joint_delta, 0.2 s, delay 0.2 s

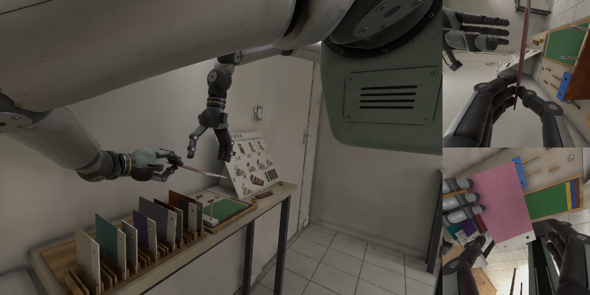R joints 115 16 -115 107 -58 17 -75, 485 -4 1045, 1 14 -99, -23 -96 -14, 107, tips 0 -64 144, 23 62 147, 0 61 146, -23 61 146. L joints 62 48 -88 83 -13 50 53, 572 63 1008, 1 -99 -13, -1 13 -99, 0, tips 0 9 144, 23 -5 146, 0 -6 147, -23 -6 146. Torso joints 799. Base. Camera 28 496 1166, 63 -77 -14, -77 -64 5

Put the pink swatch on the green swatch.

R508495472493541517368501t500499500i500500500m500500500r500500500 L480491513494517503503500t500478488i500513493m500514493r500510495 B500500500
